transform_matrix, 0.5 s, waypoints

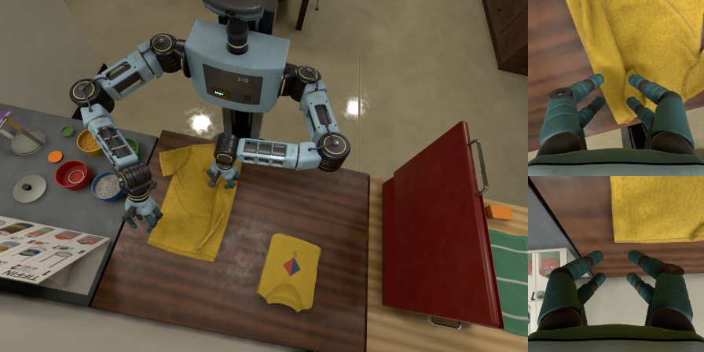R 599 -195 895, 45 -2 -89, 6 100 2, 32, tips 18 -24 131, 19 24 131, -19 24 131, -19 -24 131. L 388 24 906, 7 -8 -99, -29 -95 6, 32, tips 19 24 131, 19 -24 131, -19 -24 131, -19 24 131. Base. Camera 711 149 1783, -39 2 -92, -19 98 10
right matrix: -0.889 0.064 0.453 0.599 0.064 0.998 -0.015 -0.195 -0.453 0.016 -0.891 0.895; gripper: 0.032; thumb: 0.018 -0.024 0.131; index: 0.019 0.024 0.131; middle: -0.019 0.024 0.131; ring: -0.019 -0.024 0.131
left matrix: 0.954 -0.294 0.067 0.388 -0.288 -0.954 -0.082 0.024 0.088 0.059 -0.994 0.906; gripper: 0.032; thumb: 0.019 0.024 0.131; index: 0.019 -0.024 0.131; middle: -0.019 -0.024 0.131; ring: -0.019 0.024 0.131
base: 0.000 0.000 0.000

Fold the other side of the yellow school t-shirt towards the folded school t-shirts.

right matrix: -0.844 0.002 0.536 0.639 0.000 1.000 -0.004 -0.190 -0.536 -0.003 -0.844 0.893; gripper: 0.031; thumb: 0.018 -0.024 0.130
left matrix: 0.938 -0.347 -0.002 0.360 -0.345 -0.934 -0.092 0.017 0.030 0.087 -0.996 0.904; gripper: 0.031; thumb: 0.019 0.023 0.131; index: 0.019 -0.023 0.131
